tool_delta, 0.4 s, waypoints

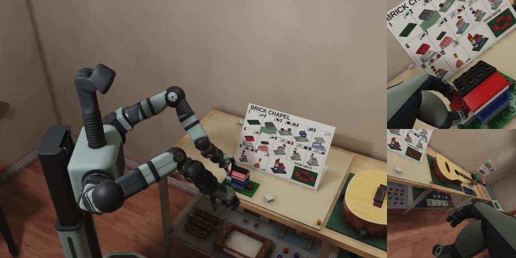R 79 1001 958, 0 100 0, 100 0 9, 45, tips 12 10 104, 19 68 105, 5 68 105, -8 34 55. L 147 1262 1430, 26 95 -17, -53 0 -85, 25, tips 14 -19 104, 20 -57 105, 6 -57 104, -9 -36 47. Base. Camera 1335, -1 58 81, 100 2 0

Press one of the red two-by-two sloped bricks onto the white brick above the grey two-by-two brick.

R501502501500500500501t500500500i500501500m500501500r500500499 L500500500500500500502t500501500i500499501m500499500r500500500 B500500500
